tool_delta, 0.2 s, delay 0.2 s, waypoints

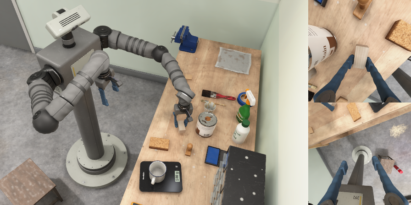R -190 1031 910, 9 99 8, -44 11 -89, 84. L 194 1295 932, 0 100 -2, -99 0 -13, 35. Camera 1344, 2 76 65, 100 -3 0

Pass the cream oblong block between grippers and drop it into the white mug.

R608511535527513509481 L525513444491523523465
